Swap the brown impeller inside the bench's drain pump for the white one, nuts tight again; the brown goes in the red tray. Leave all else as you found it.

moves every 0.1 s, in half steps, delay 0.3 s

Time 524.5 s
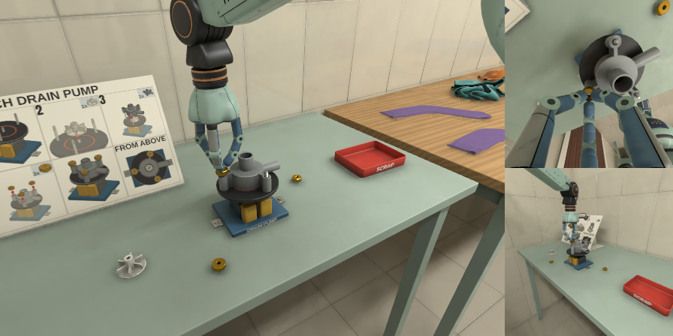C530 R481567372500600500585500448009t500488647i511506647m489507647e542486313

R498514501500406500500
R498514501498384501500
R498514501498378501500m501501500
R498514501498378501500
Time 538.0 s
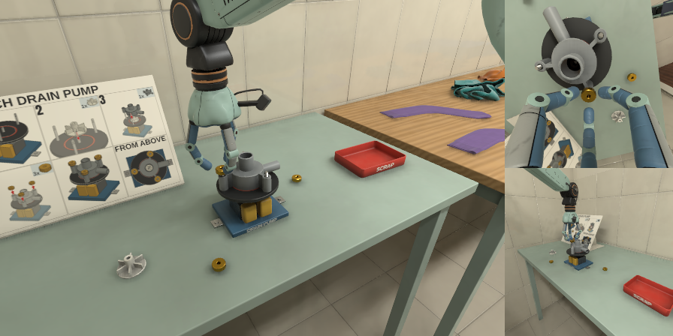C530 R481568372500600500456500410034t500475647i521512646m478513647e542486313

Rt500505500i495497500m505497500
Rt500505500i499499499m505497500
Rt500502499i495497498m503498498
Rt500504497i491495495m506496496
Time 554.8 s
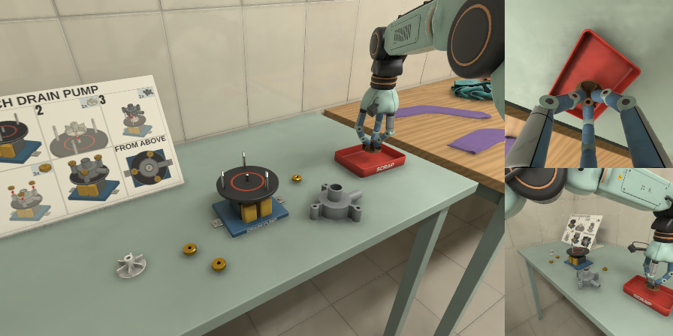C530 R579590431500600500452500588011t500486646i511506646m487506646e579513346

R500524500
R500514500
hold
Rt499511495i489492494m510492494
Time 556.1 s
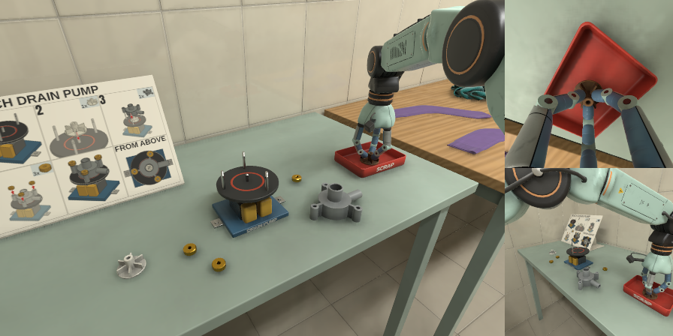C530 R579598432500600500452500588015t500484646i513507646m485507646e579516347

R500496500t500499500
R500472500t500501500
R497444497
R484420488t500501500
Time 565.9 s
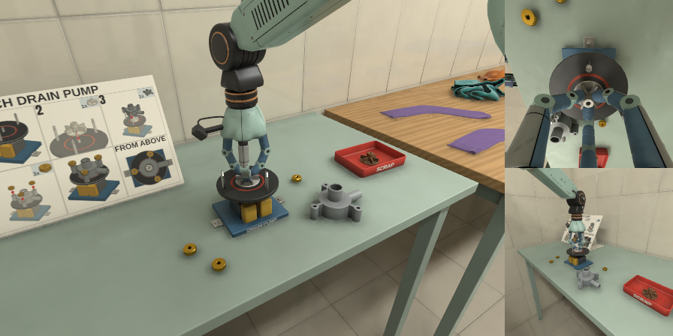C530 R493578379500600500502500600015t500484645i513508645m486507645e546486316

R500478500i502501501
R504456501500498500500t500494501i510506501m494504501
R521440500500486500500t500490501i512507501m491506501
R546436501498472501500t500490502m491506502
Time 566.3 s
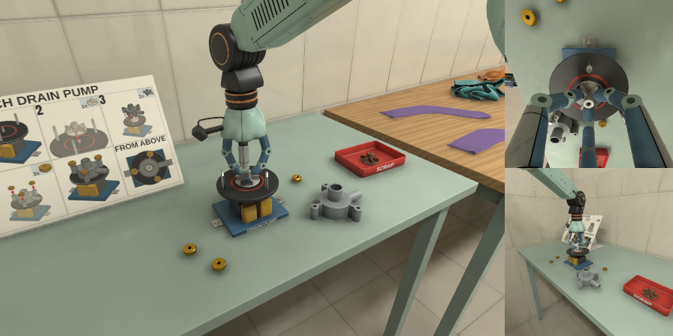C530 R493577379500600500502500600021t500481645i515509645m484509645e546486316

R577454500498464499500m494504501
R604478498499460498500
R616494499500458500500m498501500
R618504498500458500500t500499500
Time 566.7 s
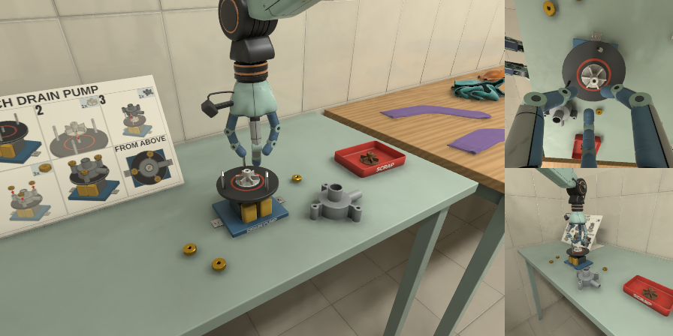C530 R503565379500600500484500599043t500471646i526515646m475514646e553480311

R612518498499458498500
R604530498499458498500
R579544499499458498500
R552556499499458498500
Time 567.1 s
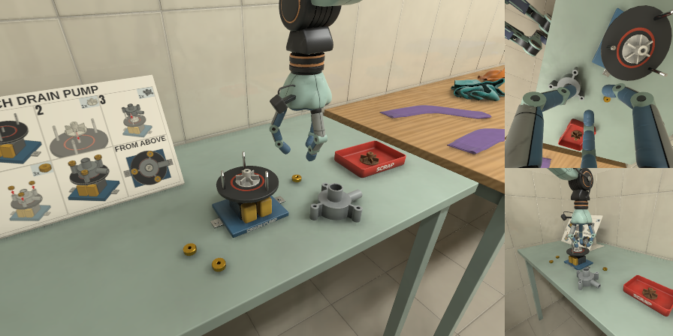C530 R528566379499600500454499589046t500469647i527516646m473515646e565473305

R527554500499456498500
R508540500499460498500
R500520500500476500500
R500506500
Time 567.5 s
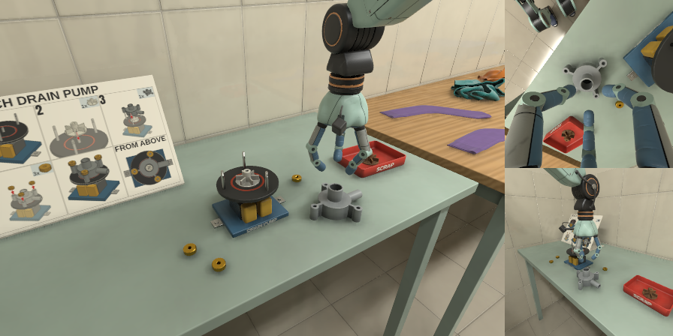C530 R541576379500600500428500569046t500469647i527516646m473515646e568473306

hold
hold
hold
R498526501
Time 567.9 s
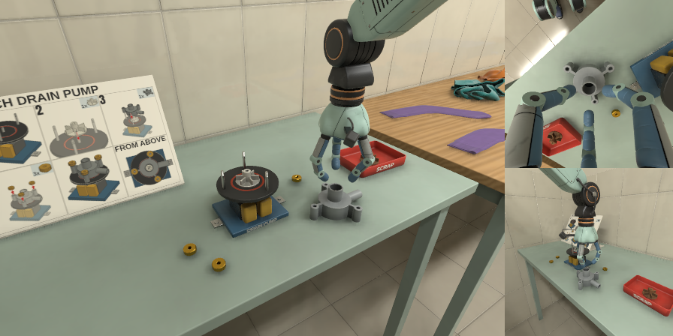C530 R541579379500600500421500561046t500469647i527516646m473515646e567474307

R498552499
R499556498
R502544499t500506500i495497500m505497500
R502526499t500512500i490494500m510494500
Rt500512500m510494500
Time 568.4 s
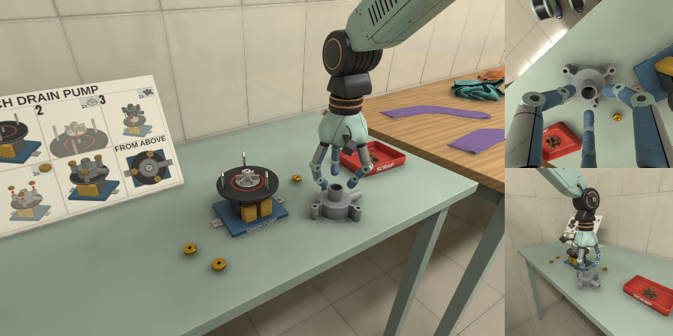C530 R541586379500600500421500561046t500469647i527516646m473515646e566476311

Rt500503499i497498499m503498499
Rt500507496i491494495m510495495
Rt500514492i482489489m518490489
R498496501t500519491i477487487m523487487
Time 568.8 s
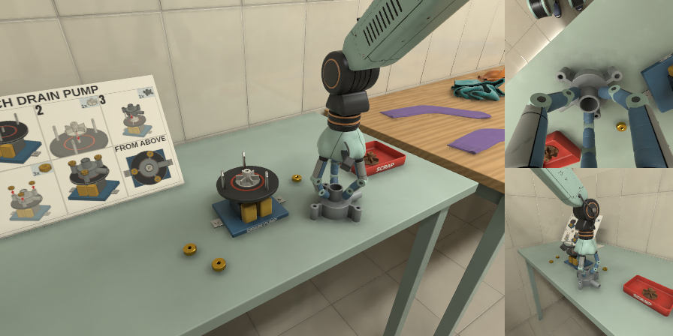C530 R541591379500600500421500561029t500478647i520512647m480511647e566477312

R498478501i478488488m521488488
R498454501t500517492
R494428500i479487488
R485406500
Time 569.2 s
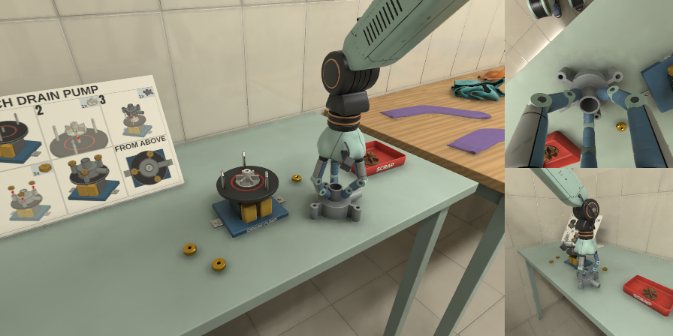C530 R541590379500600500421500561026t500480645i519511645m482510645e566477312

R465396500
R442400503
R417412502
R398432501500498500500
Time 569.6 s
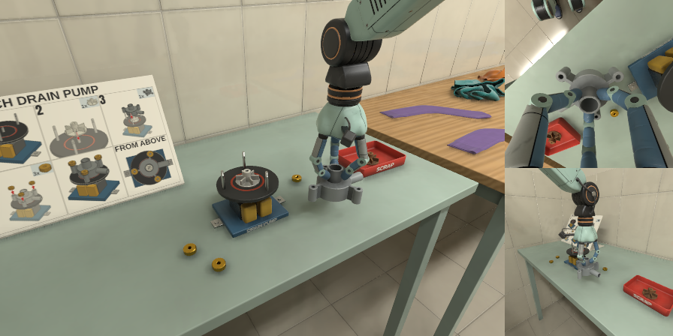C530 R538573379500600500421499561025t500480645i519511645m482510645e567473305

R384458501
R380478502
R390490502
R406498501
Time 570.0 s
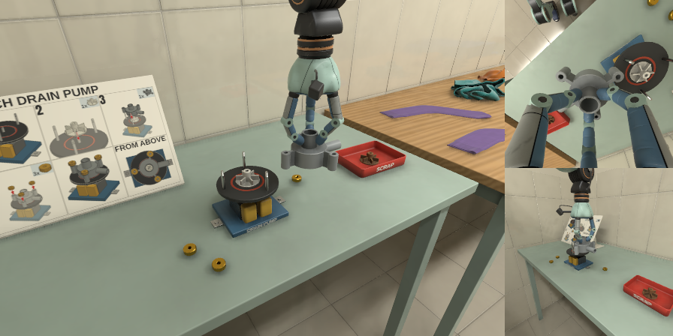C530 R522557379500600500421500561025t500480645i519511645m482510645e563473304

R433506499
R456512501
R481508499
R496502499500498500500
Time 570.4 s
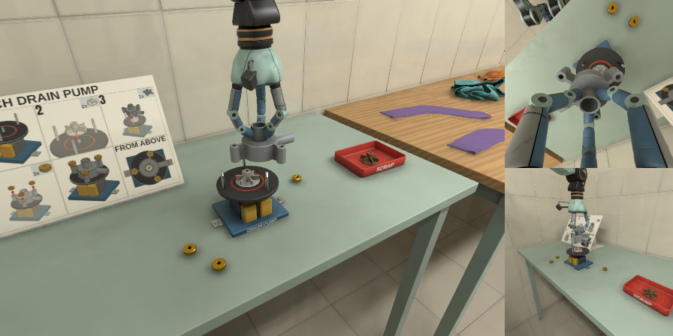C530 R499553379500600500420500561025t500480645i519511645m482510645e552480311

hold
hold
hold
R502506501
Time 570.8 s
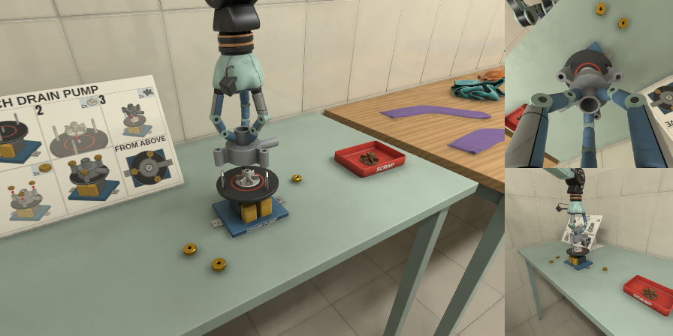C530 R493555379500600500420500560025t500480645i519511645m482510645e548482312

R502512501
R502514501500498500500
R502512501
R502514499
R502516499i480486488
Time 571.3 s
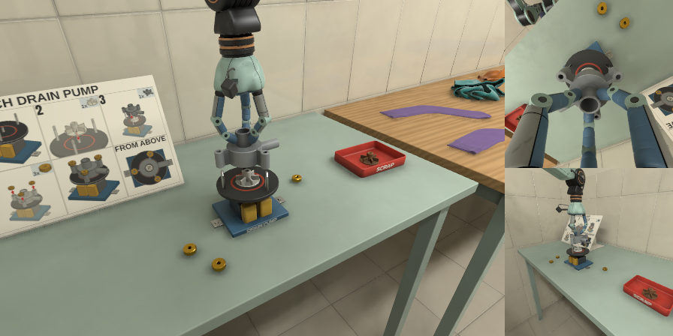C530 R493557379500600500420500560025t500480645i519511645m482510645e548482313

R500518500
R500520500
R500526500
R500530500
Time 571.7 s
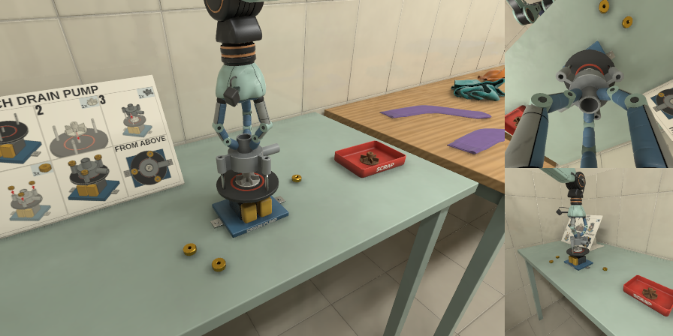C530 R493560379500600500419500559025t500480645i519511645m482510645e548483313

R500530500
R500526500
R500520500
R500516500
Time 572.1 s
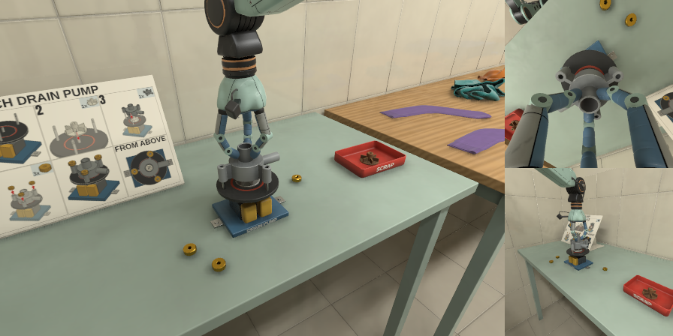C530 R493566379500600500419500559025t500480645i519511645m482510645e547484314

hold
R499504498
hold
hold
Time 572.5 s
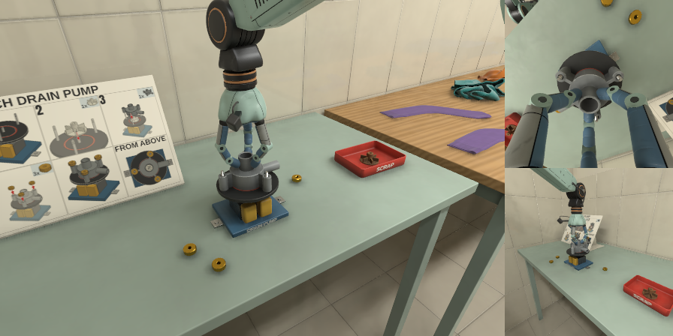C530 R493570379500600500419500559025t500480645i519511645m482510645e547484315

R500506500t500509496i489493495m510493495
Rt500499500i499500500m501500500
Rt500498500i502501500m498501500
Rt500496500i503502500m497502500
Rt500493500i506504500m494504500
Rt500491501i507504501m493504501
Rt500494501i505503501
Ri502501501
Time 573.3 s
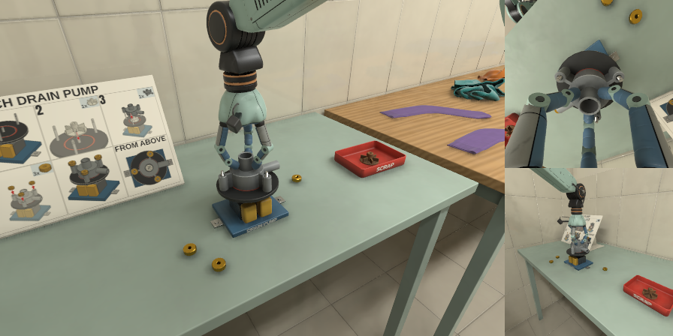C530 R493571379500600500419500559034t500475646i522513645m479512645e547485315

R500484500
R500460500
R490442488500488500500t500505500i496498500m503498500
R470434469500468500500
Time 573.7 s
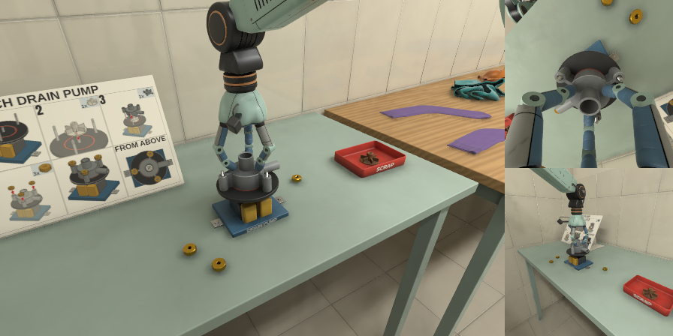C530 R493571379500600500419500559045t500469647i527516646m474515646e547485315

R446450445500452500500t500505500i496497500m504498500
R427482422498442501500t500502499i497498499
R419518416498440501500t500508497i490494496m510494496
R419544418500440500500t500503499i496498499m503498499
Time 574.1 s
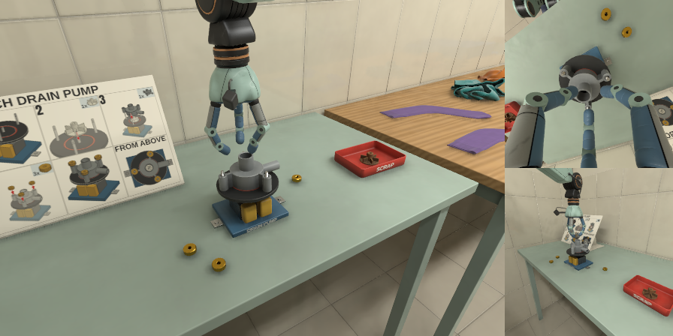C530 R487557372500600501409500541038t500474647i523514647m476514646e547481310

R430568427500440500500t500507498i491495497m509495497
R445592441498440501500t500496502i504503502m496502502
R463604459498438501500
R481602477498438501500
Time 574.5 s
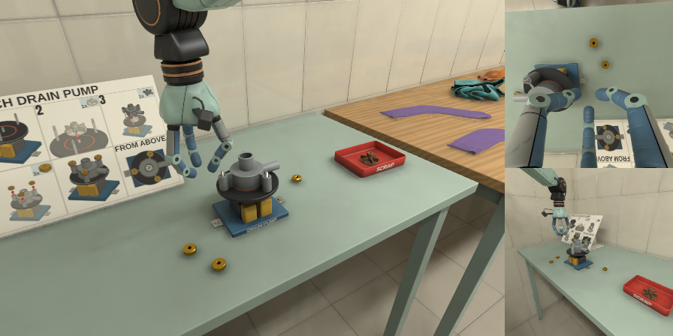C530 R470565355500600501400500496024t500479645i517510644m482510644e539482306

R491584490499438502500
R497560497499440502500
R499536498500454500500
R500516500500478500500
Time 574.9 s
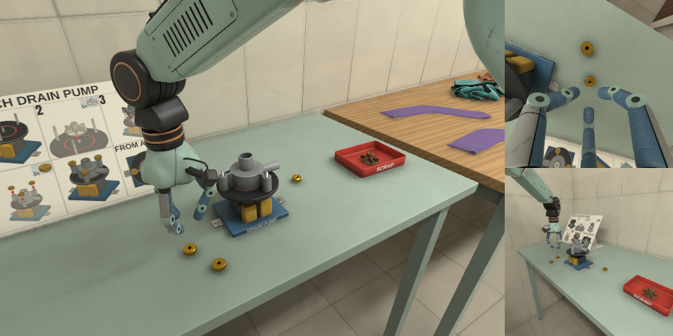C530 R464587349500600500413500451033t500475647i521513646m479512646e532488308

hold
hold
hold
hold
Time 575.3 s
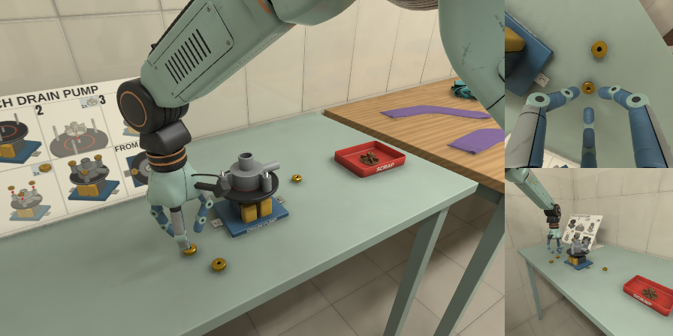C530 R464592348500600500425500434033t500475647i521513646m479512646e531490309

R502520499
R502542501
R501546502
R500536500t500505500i496497500m504498500
R500520500i492495500m508495500
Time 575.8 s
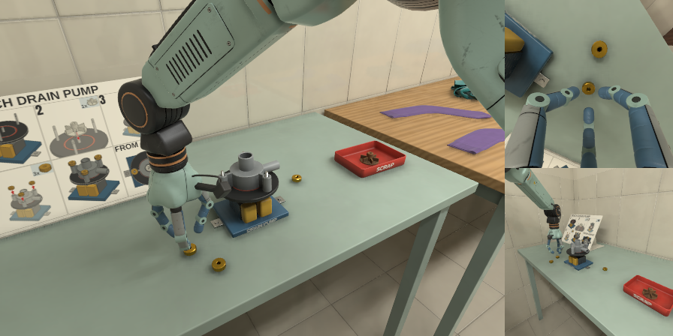C530 R465595348500600500425500434033t500475647i521513646m479512646e530491310

Rt500505500
R500500500t500505500i496498500m504498500
Rt500505500i501500500m499501500
Rt500503499i496498498m504498498
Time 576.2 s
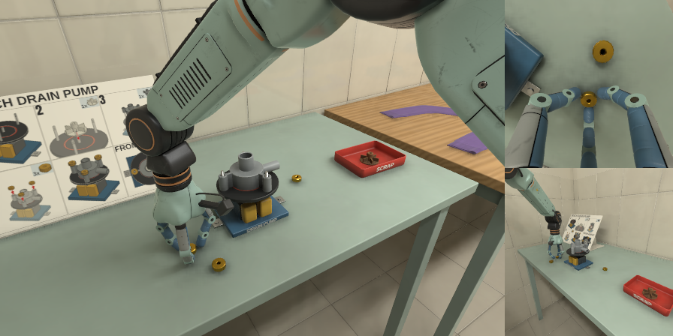C530 R465601349500600500425500434024t500479647i517510646m483510646e528493311

Rt500505497i490495495m510495495
Rt500507496i487493494m513492494
R500496500500498500500t500505497i490495496m510494496
R500474500500490500500m509495496
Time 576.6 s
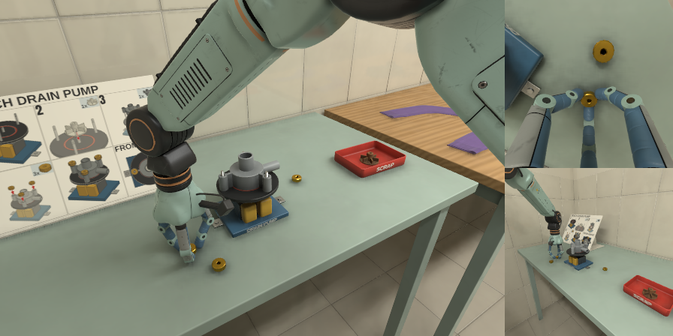C530 R465601349500600500424500434021t500482647i516509647m484510647e528493311

R501448502500480500500t500506497
R503422503500460500500
R505400509500442500500
R511390517500434500500i490495495m510495495
